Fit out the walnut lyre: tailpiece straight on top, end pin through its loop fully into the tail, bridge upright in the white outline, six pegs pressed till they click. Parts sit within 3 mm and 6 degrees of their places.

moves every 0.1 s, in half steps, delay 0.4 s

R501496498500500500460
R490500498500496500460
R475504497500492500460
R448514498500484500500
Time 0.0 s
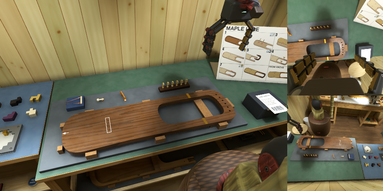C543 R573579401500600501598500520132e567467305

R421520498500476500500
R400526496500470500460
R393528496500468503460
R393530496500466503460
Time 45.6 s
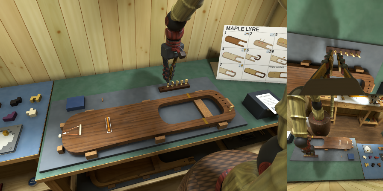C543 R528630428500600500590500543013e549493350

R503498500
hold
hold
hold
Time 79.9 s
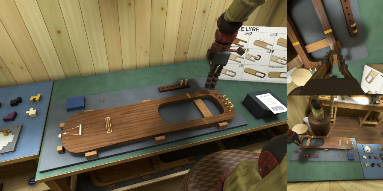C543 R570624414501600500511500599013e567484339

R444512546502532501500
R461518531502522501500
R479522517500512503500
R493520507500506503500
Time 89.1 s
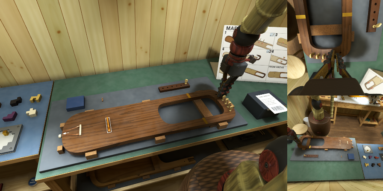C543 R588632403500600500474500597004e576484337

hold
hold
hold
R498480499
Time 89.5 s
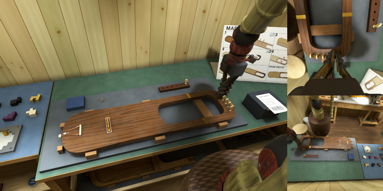C543 R588632403500600500474500597006e576484336

R497466500
R485458511503508500500
R468462524501516498505
R449474545500526500500
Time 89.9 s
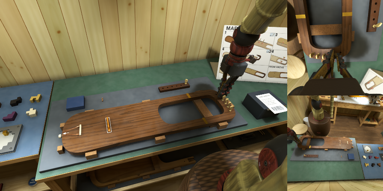C543 R589632403500600500474500597008e576484336

R434488559500532500500
R427496566500536500500
R425496565500538500500
R427496563502538501500
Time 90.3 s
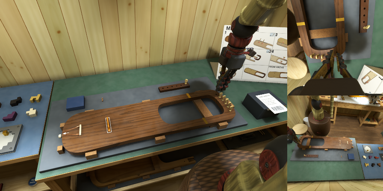C543 R582624409500600501485499599008e573482335

R429498563502538501500
R437506556500534503500
R444516549500528503500
R463522533502518501500
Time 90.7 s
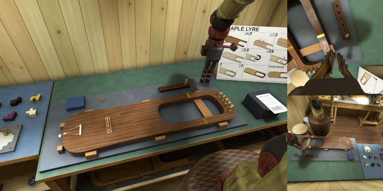C543 R565624425501600501515499599013e566486343

R481522516502510501500
R495516504
R501510498502502501500
R502506497
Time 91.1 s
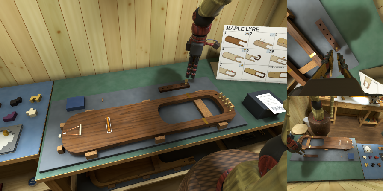C543 R554627434501600500532500595013e561492352

R501504498
hold
hold
hold
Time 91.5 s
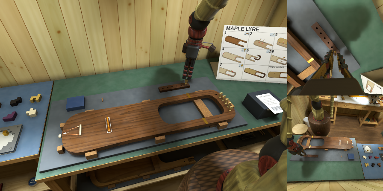C543 R554630434500600501534499594013e560494354

hold
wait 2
R504496498
hold
hold
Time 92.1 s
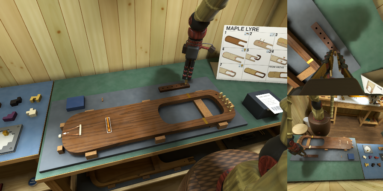C543 R553631434500600501534499594013e560494354

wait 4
R500506500500502500500
R498514499
R500518497500502500500
R501518498
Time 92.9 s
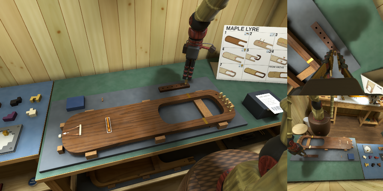C543 R554631434500600501534499594013e560494354

R501514498
R501510498
R501504498
hold
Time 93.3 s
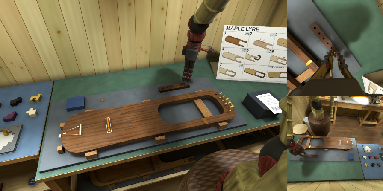C543 R554635435500600501535499594013e560496356

hold
R501496498500500500487
hold
hold
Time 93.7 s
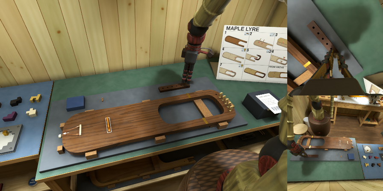C543 R554637435500600501535499594013e560497357

hold
hold
hold
hold
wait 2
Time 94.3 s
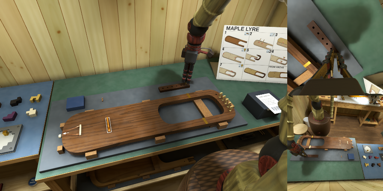C543 R554637435500600501535499594005e560497357

hold
R501482498
R502466497
R510442490500494500500
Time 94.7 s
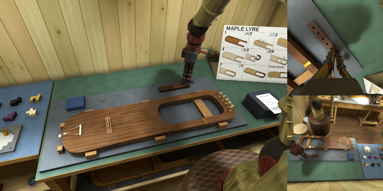C543 R554637435500600501535499594004e560497357

R522432479500488500500
R541440465499478502500
R558464452499470502500
R567486446500466500500
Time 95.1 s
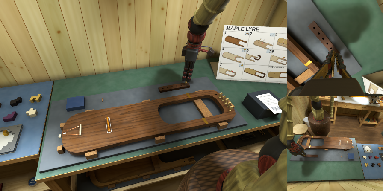C543 R554632434500600501535499594004e561494353

R568494445498464499500
R566498444498462499500
R563498444498464499500
R558498448501468498500
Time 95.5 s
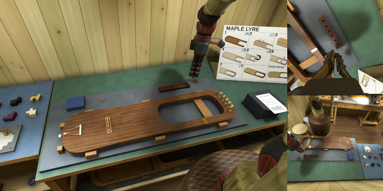C543 R565622425499600501515499599004e566486344

R551498458501472498500
R538502466498478499500
R527504475498484499500
R519506484498490499500
